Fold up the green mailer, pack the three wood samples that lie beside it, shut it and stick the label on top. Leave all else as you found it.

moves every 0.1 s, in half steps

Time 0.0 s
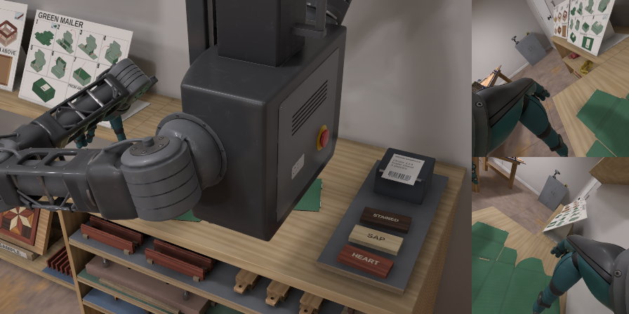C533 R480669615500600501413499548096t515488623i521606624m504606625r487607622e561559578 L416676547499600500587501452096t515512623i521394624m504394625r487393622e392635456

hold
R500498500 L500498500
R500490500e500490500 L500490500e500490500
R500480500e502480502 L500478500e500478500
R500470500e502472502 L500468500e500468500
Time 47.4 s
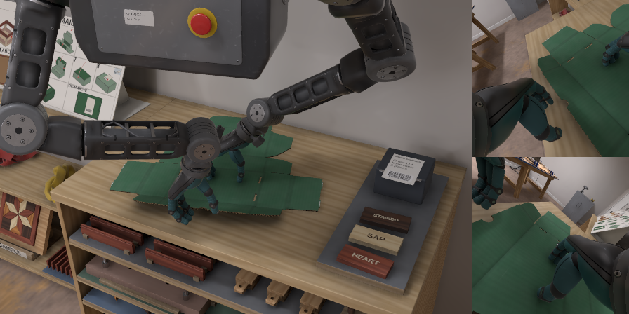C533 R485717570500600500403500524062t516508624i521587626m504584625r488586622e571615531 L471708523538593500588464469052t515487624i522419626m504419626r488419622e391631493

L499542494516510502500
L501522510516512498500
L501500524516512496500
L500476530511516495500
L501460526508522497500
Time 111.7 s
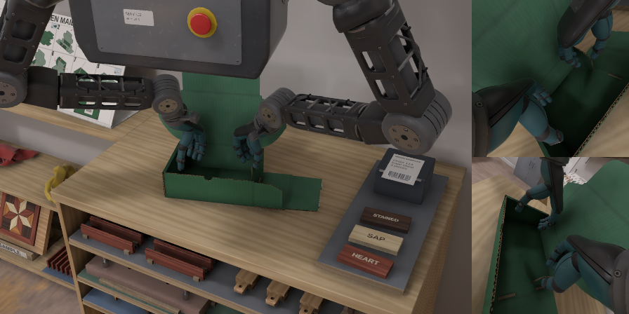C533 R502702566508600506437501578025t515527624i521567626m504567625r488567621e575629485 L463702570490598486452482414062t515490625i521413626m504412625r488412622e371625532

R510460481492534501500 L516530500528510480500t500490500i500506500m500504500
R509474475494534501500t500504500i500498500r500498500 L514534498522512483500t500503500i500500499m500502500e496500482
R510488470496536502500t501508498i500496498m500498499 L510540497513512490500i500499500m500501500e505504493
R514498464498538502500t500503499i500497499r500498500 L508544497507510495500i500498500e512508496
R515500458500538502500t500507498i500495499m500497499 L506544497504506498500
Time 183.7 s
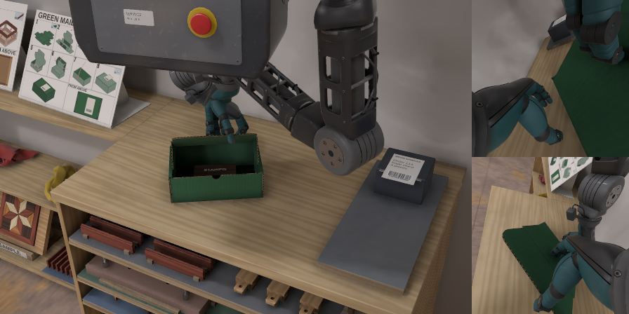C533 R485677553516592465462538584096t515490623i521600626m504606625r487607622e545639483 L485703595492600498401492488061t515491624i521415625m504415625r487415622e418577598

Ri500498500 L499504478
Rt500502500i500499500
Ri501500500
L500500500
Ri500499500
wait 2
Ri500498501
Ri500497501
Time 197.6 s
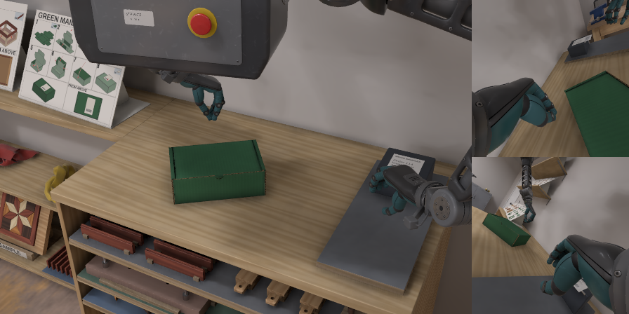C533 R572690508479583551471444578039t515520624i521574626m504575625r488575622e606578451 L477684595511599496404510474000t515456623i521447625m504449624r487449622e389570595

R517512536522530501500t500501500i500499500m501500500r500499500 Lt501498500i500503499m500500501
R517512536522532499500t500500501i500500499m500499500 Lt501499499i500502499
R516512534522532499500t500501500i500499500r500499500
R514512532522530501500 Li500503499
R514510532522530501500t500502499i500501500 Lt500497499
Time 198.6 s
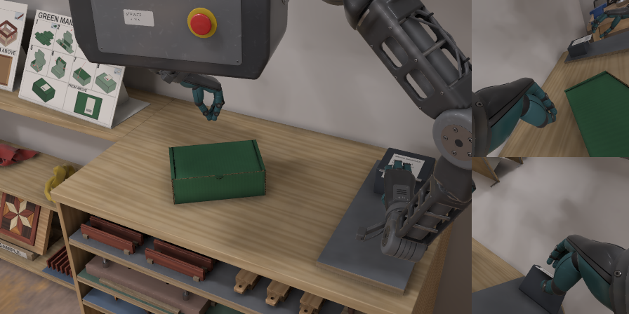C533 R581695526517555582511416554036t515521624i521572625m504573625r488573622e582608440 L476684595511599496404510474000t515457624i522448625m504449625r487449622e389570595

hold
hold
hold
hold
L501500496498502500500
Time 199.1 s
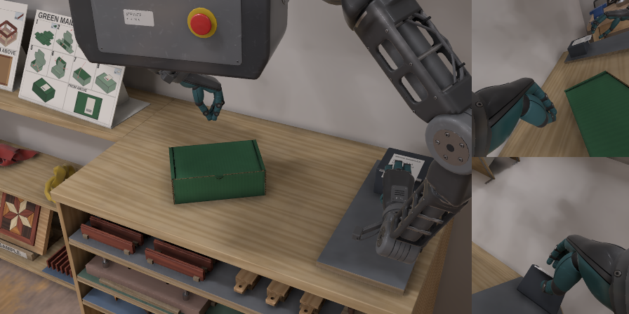C533 R582695526518554582512416552037t515521624i521572625m504572625r488573622e581610440 L477684595511599496404510474000t515457624i521447625m504449625r487449622e389570595

L505498489496502499500t501497499i500503499
L508496483494502497500
L513496472491504493500e491510495
L516494464489506491500e489514493
L516492456487508492500e487518492
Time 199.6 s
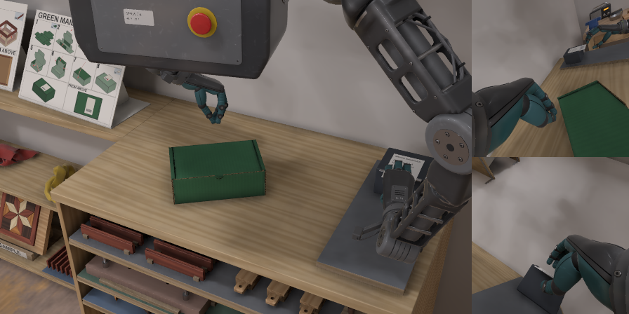C533 R582695526518554582512416552037t515521624i521572625m504572625r488573622e580609440 L480682588516598487404513477000t515457624i521447625m504449625r487449622e388572594

L517490447483508490500e485520490
L515488444481510490500e482522488
L510488440481510492500
L506488439479510495500
L502490439480512499500e477528481
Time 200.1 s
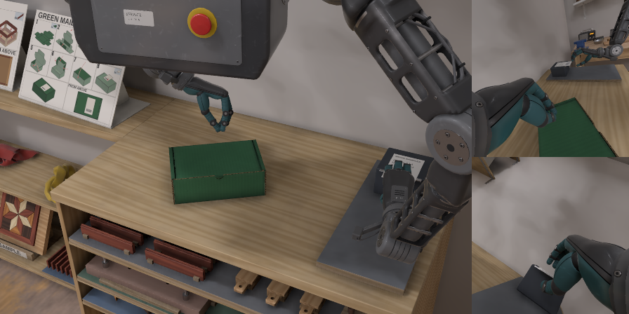C533 R582695526518554582512416552037t515521624i521572625m504572625r488573622e581609440 L482679572520593469403515483000t515457624i521447625m504449625r487449622e383579591

L495492442482512502500e479528480
L489496447485510506500e473528477
R500500500 L482500454487508510500e468528474
L477504465491504511500e470524474
L474508473494502515500e472524473
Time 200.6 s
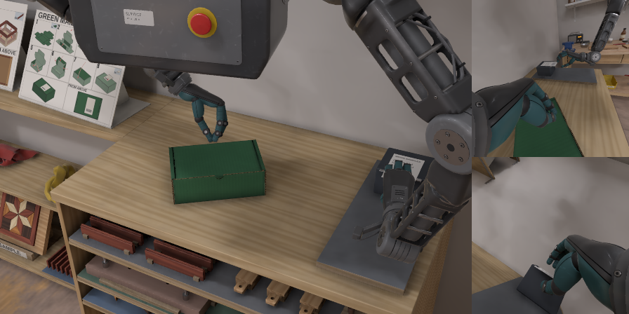C533 R582695526518554582512416552037t515521624i521572625m504572625r488573622e581609440 L477679559509590457401505489000t515457624i521447625m504449625r487449622e377585585

L470512484499498520500e472522471
L467514494503494522500e472520471
L465516507507490521500e474516473
L464518517511486523500e474514473
L465518525513484523500e474512473
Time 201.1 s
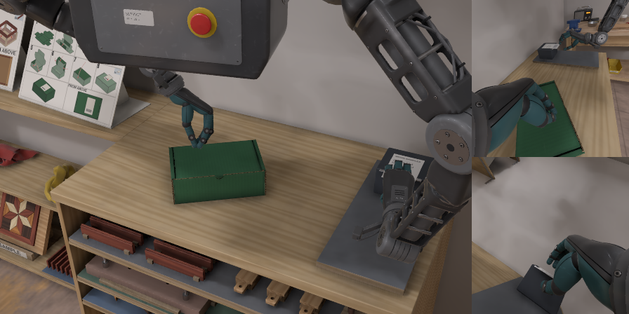C533 R582695526518554582512416552037t515521624i521572625m504572625r488573622e581609440 L467683561494593463403486480000t515457624i521447625m504449625r487449622e369590578

L464516533515480522500e477510475
L464512537519478520500e479508475
L467508541520476516500e479506477
L469506542520476514500e481504480
L471504542518478512500e484504482
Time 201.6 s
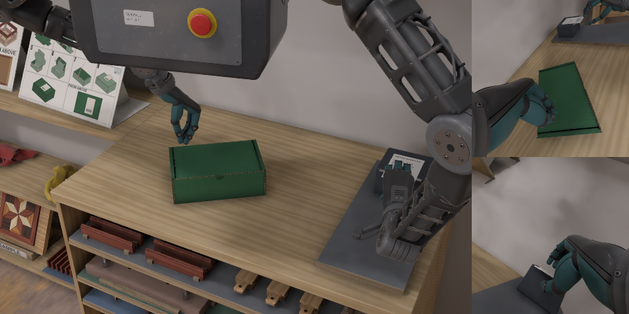C533 R581695526518554582512416552037t515521624i521572625m504572625r488573622e581610440 L458686572486596477413477456000t515457624i521447625m504449625r487449622e363592571

L475500538517480510500
L478498533515482508500
L483498528513484504500
L487498524510488503500
L490498515508492503500
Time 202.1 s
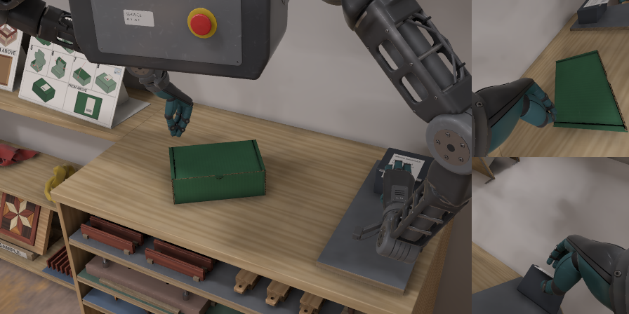C533 R582695526518554582512416552037t515521624i521572625m504572625r488573622e581609440 L453686581484598486422479441000t515457624i521447625m504449625r487449622e360593568

L495498507
L498498502502498500500
hold
hold
R508504517502500500500
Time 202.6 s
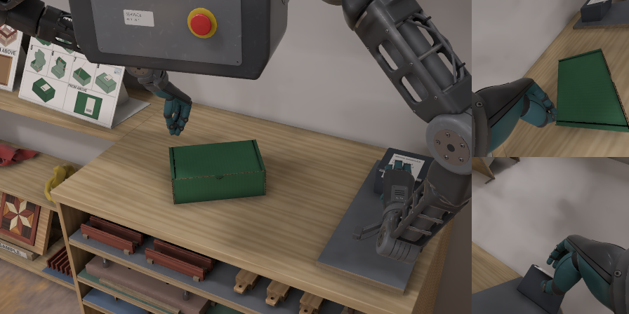C533 R582695527518554582512416552037t515521624i521572625m504572625r488573622e581609440 L453685581484598487423479440000t515457624i521447625m504449625r487449622e360593567

R516506534r500499500
R519506542t500505500i500497500m500499500
R521506538500502500500t500503500i500498500m500498500r500498500
R518504532t500504500i500497500
R513504525t500499500i500499500m500501500
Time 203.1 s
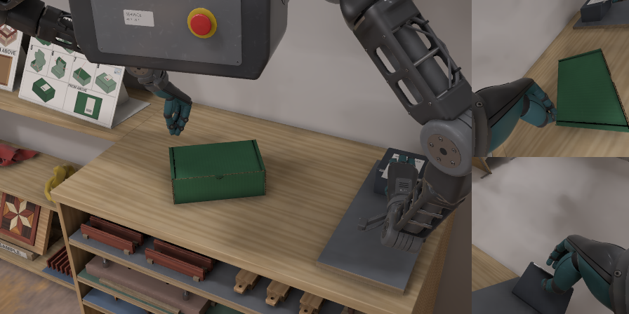C533 R587697536519553583512415551030t515525624i521569625m504571625r488571622e580613445 L453685581484598487423479440000t515457624i521447625m504449625r487449622e360593567

Rt500505499i500497499m500499499
R501500504t500499500i500501500m500499500
Rt500503500i500496500m500496500r500495500
Rt500502501i500497501
Ri500496500m500496500r500495500
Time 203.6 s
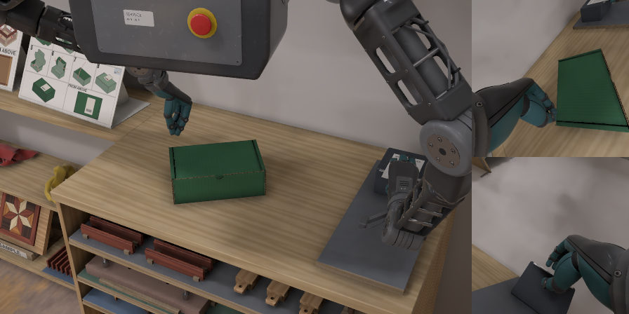C533 R587697537519553583512415551024t515527624i521566626m504568625r488566622e580614446 L453685581484598487423479440000t515457624i521447625m504449625r487449622e360593567

Rt500504500i500495500m500496500r500495500
Rt500505500i500494500m500496501r500495500
Ri500495500m500496500r500495500
Rt500504500i500494500m500495500r500495500
Rt500505500i500494500m500495500r500495500
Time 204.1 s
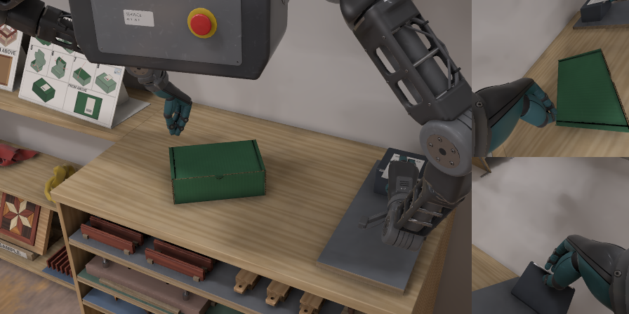C533 R587697537519553583512415551011t515533624i521558626m504561625r488559622e580614446 L453685581484598487423479440000t515457624i521447625m504449625r487449622e360593567

Ri500494500m500495500r500495500
Rt500505500i500499500m500495500r500495500
Rt500505500i500500499m500495500r500495500
Rt500505500m500499500r500498500
Rt500502499i500497499m500498499r500498499
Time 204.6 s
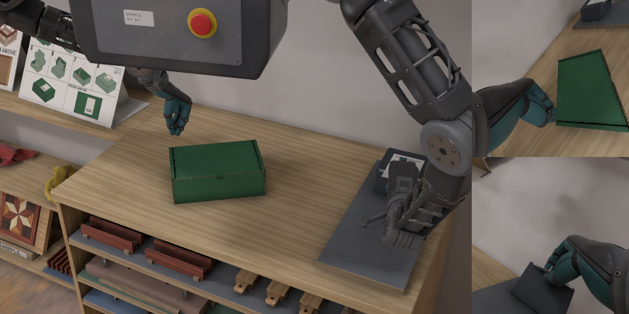C533 R587697537519553583512415551004t515538625i521557626m504557626r488555623e580614445 L453685581484598487423479440000t515457624i521447625m504449625r487449622e360593567

Rt501507497i499493498m500496498r500496498
hold
Rr500497499
Ri500494498m501496498
Rt500506498i500493498r501497499
Rt500507498 L500500500
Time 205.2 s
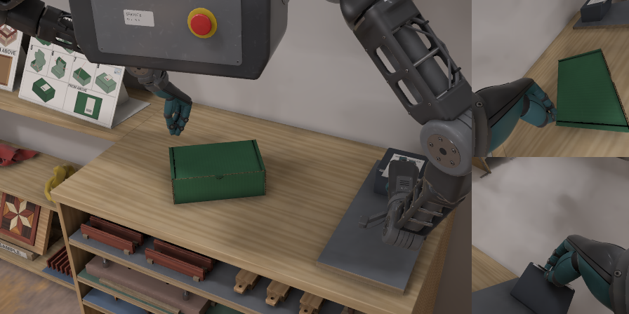C533 R587696537519552583512415551000t515541623i521555625m504556625r487553622e581614445 L453685581484598487423479440000t515457624i521447625m504449625r487449622e360593567

R500500498t500508497i499492497m500496498r501496498
R500484498t501510497m500495498e514484496
R500462498t501511496i499491496
R499444494t501511496r500499500
R497432490t502513495i500494498
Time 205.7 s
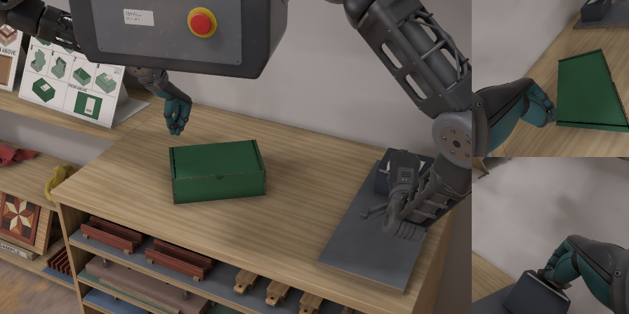C533 R587689537519553583512415552000t515542623i520552624m504552624r488550620e585608443 L453685581484598487423479440000t515457624i521447625m504449625r487449622e360592567

R495430489500498500500t501508497i500496499m500499500
R489436493500494500500t502508497i500495499
R467458512502488500500t502510496i500493497
R442480534502484500500t502508497i500494497
R420492551502482500500i499495498
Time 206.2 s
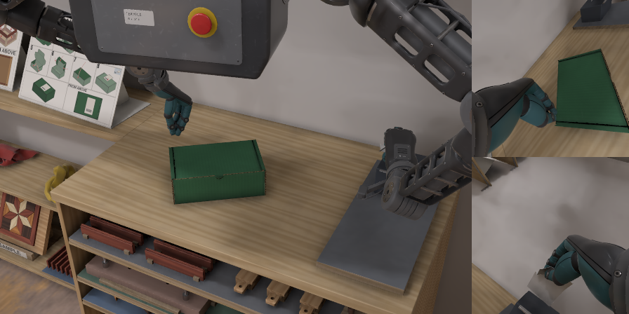C533 R580676539513553584508415552000t515543623i522552625m504553625r488550621e591598440 L453685581484598487423479440000t515457624i521447625m504449625r487449622e360593567

R410494556502484500500e488532516 L500500500
R409494558500486500500
R409496558500486500500t502510496i499493497m500498499
R406496556500486500500t502511496i500492497r500499500
R406496554500486500500t503512496
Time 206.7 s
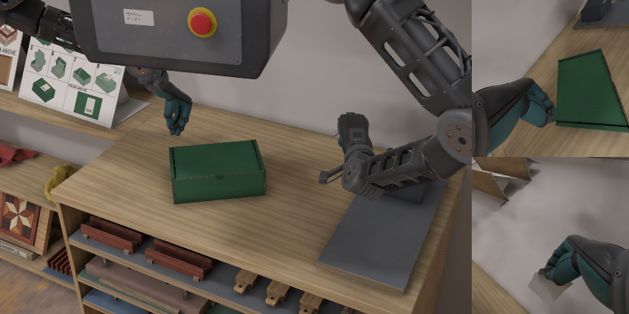C533 R555675555502553585501415553000t515543623i521552625m504553624r488550621e584609444 L453685581484598487423479440000t515457624i521447625m504449625r487449622e360593568

R406498554500486500500i499492497m500497499
R406498554500484500500i499491497
R406498550500484500500t502512495r500499500
R403500543500482500500
R399502529500482500500e470536534
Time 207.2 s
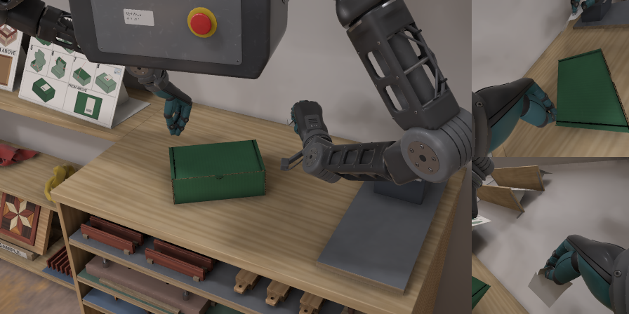C533 R528675569490553585493415552000t515544623i522552625m504552625r488549621e574622452 L453685581484598487423479440000t515457624i521447625m504449625r487449622e360593568

R395502517500484500500e470532530
R394502506500484500500
R393504498498484500500
R394506491498484500500
R396504487500486502500
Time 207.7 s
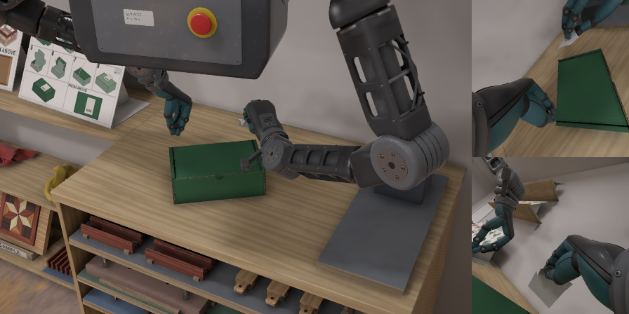C533 R499676571478553582486415551000t515544623i522552625m504552625r488548621e564630458 L453685581484598487423479440000t515457624i521447625m504449625r487449622e360593567

R414504487500488500500t503512496i498490496m500496499r500499500
R438504490500490500500
R469502494
Rt504508497i500493497m501499499
hold
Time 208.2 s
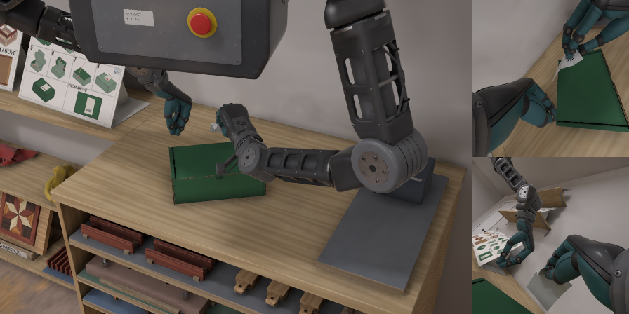C533 R485677569473553580482415550000t514543624i521552625m504552625r488548621e558633460 L453685581484598487423479440000t515457624i521447625m504449625r487449622e360593568

R500500500
R498502500m500498499
R495514493
R492526487
R492532483500502500500
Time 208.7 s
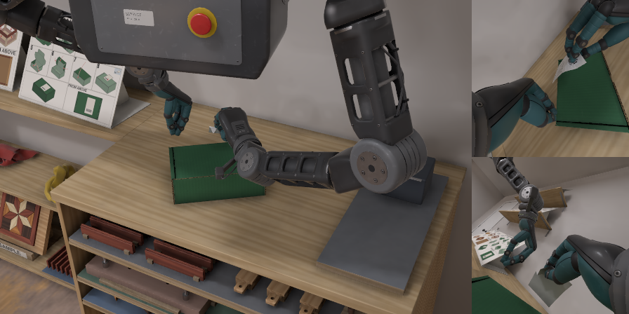C533 R484680567472553580483415550000t515543623i522552625m504552625r488548621e557633460 L453685581484598487423479440000t515457624i521447625m504449625r487449622e360593567

R494536483 L504500499
R500538482 L520504501
R504536483 L543508503
R506536483 L567512502
R504536483498500500500 L577516500
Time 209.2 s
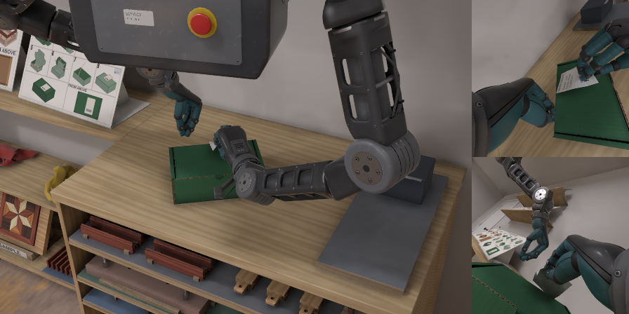C533 R483689562473553581483415550000t515543623i522552625m504552625r488548621e555634462 L461687582484598487423479440000t515457624i521447625m504449625r487449622e367598570

R502536486 L568514499
R500532488 L553510501
R499520492 L548516498
L550526496
L540532495
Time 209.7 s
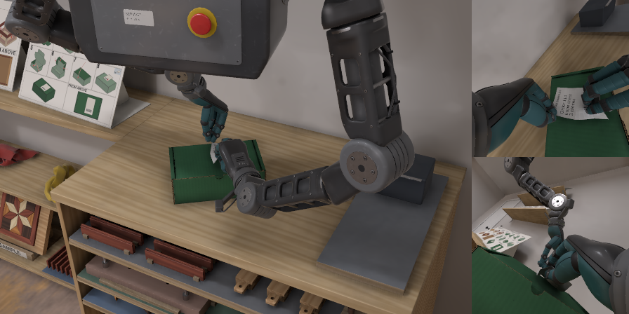C533 R484696560473553580483415550000t515543623i522552625m504552625r488547621e553635463 L477692581484598487423479440000t515457624i521447625m504449625r487449622e380607574

L524534495
L511530489
L504522481e510510497
Rt504510496i498492497r500498499 L498516482500500502500t501496499
Rt504511496
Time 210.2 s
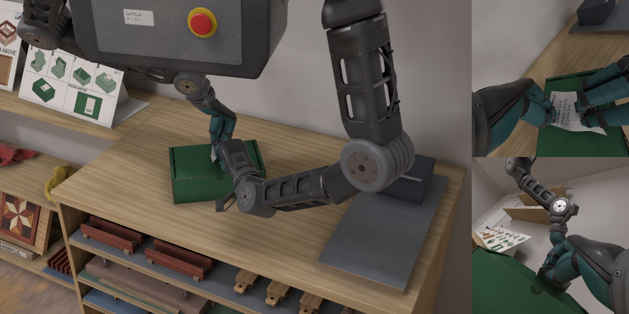C533 R484696560473553580483415550000t515543623i522552625m504552625r488548621e553635463 L481697580484598488423480439000t514459624i521451624m504450624r487449622e385611573

Rt505513495i498490496m500497499
Lt501495498i500499500
Rt504510496i500492497m500498499
R502498500t501503499i500497499m500499500r500499500 Lt501496498
R502496500t500499500i500501500m500501500r500501500 Li501498501
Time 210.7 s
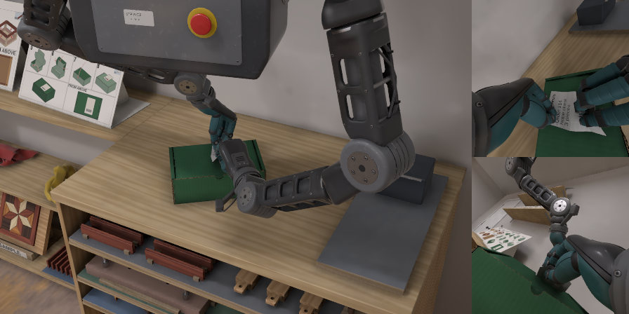C533 R484696560473553580483415550000t515543623i521552625m504552625r487548621e554635463 L481697580484598488423480439000t514459624i521450624m504450624r487449622e385611573

R500496498t500497500i500503500m500504500r500504500e504498503
R500496498t500499500i500501500m500501500r500501500e504498503 L495514489
R499494496t500498500i500502500m500502500r500502500e504498499
R501494494t500494500i500507500m500506500r500508500 Lt501496499
R501496492t500487500i500511500m500510500r500513500
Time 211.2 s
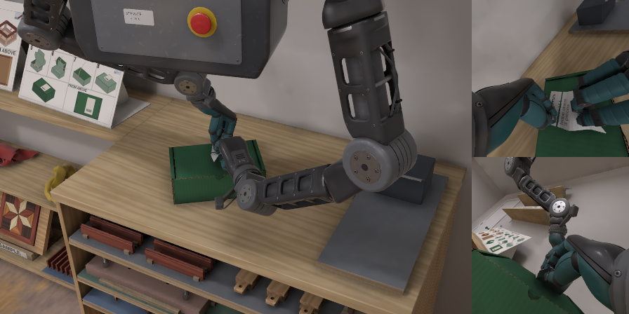C533 R484694560473553580483415550003t514538624i521556625m504556625r487552621e555634463 L481697579484598488423480439000t514460624i521451624m504450624r487449622e385611573

R501496490t501491500i500506500m500505500r500509500 Lt501497499
R501496480500500500500t501487500i500506500m500506500r500509501
R504498469t501487501i500504500r500507501 Li501496502
R503498461t502492501 Lt501496499m500498501
R506498465t500501500i500502500m500502500
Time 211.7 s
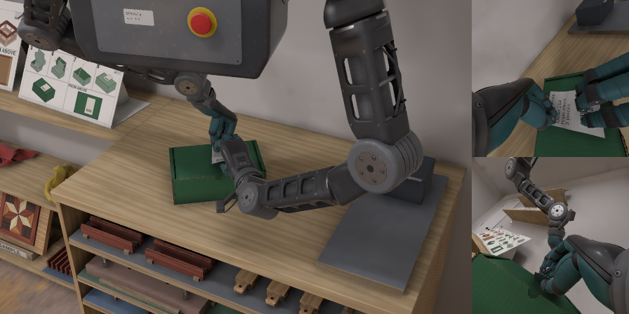C533 R485693555473553580483415550030t515521624i521566625m504566625r487567622e556633460 L481697579484598488423480440000t514461624i521452624m504451624r487449622e385611573

R506498465t500505500
R506498467
R504500481
R501502492
Lt500496499i501494502
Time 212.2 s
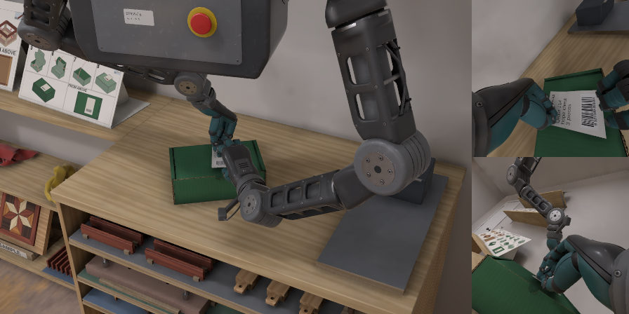C533 R486693548473553580483415550026t515526624i521567625m504567625r487568622e558631456 L481697579484598488423480440000t514461624i521453624m504451624r487449622e385611573

hold
Lt500497498
hold
R506498487500498500500t500499500i500501500m500501500r500501500 L493512491
R518496467500494500500 L494510483
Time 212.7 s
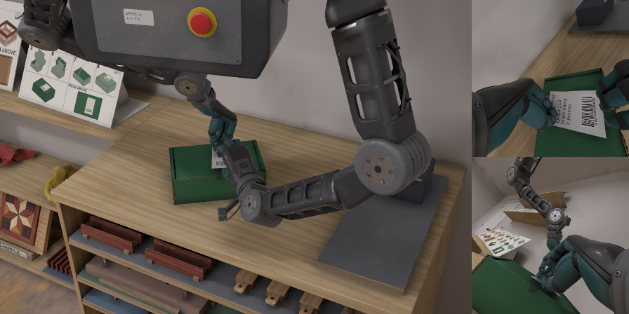C533 R486693548473553580483415550026t515526624i521567625m504567625r487568622e559631456 L481697579484598488423480440000t513461623i521452623m504451624r487449622e385611573

R540494449500490500500t500497500i500503500m500503500r500503500 L496508468
R561490438500488500500 L498510456
R579486443500492500500t500497500i500503500m500504500r500503500 L502510453
R592484462500496500500i500502500 L504510451
R596482482t500497500i500503500m500503500r500503500e571454501 L502510451
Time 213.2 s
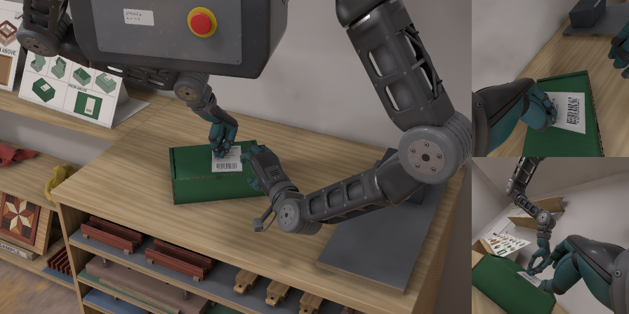C533 R503689535467553578479415549034t515522624i521571625m504572625r487572622e575620450 L482697570484598488423480439000t513460623i522451624m504450624r487449622e385614570

R598482497 L502510453i501496501
R597482514t500497500i500502500m500502500r500503500 L502508455
R594484524 L504510455
R583486532i500502500 L501510464t501497500
R564490530i500501500 L499510476i500497502
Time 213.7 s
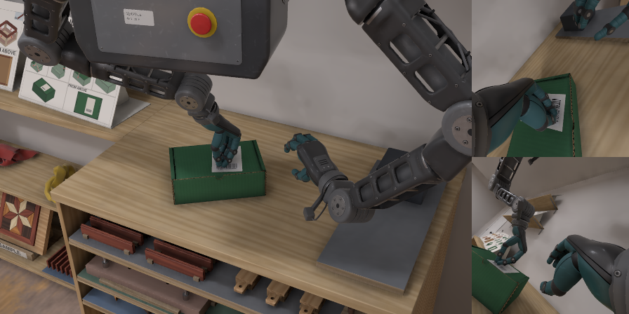C533 R528684539466553578479415549040t515519624i521574625m504575625r487575622e590609453 L483697560484598488423480439000t513460623i522451623m504450624r487449622e386617567

R539494517 L494498485
R515498506 L493478489e493490509
R502500502 L489464493500498500500
L484464500500496498500t500502500i500497500m500498500r500497500
L475472493500494498500t500507501i501493501m500493501r500493500
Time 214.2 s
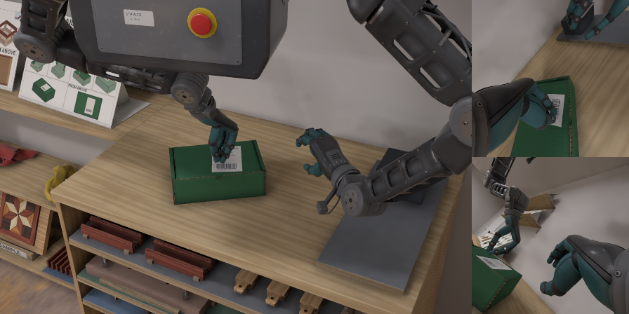C533 R534683541466553578479415549041t515519624i521575625m504575625r487575622e593608455 L481691558484598487424480438000t514459623i522447625m504448625r487448622e383615567

L466478490502492500500t500508501i500492500m500493500r500492500
L454480488502492498500t500508501i500493500m500492500r500492500
L444482485502494498500t501505500i499496500
L431484485502494498500t501505500i499496500m500495500r500495500
L425486481502492498500
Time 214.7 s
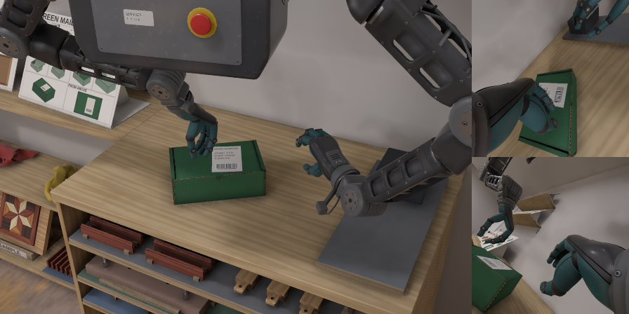C533 R534683541467553578479415549041t515519624i521575625m504575625r487575622e592608455 L468686555487598488428482433016t514469624i521437626m504438625r487438622e370609563

L413490479502492500500t500504500i500496500m500495500r500495500e430450471
L404492478502492500500e425438467
L398492479502492498500t501504500i500496500m500495500r500496500e424428461
L396494475502494498500e428420457
L406496478502494498500t500503501i500497500r500497500e443424461
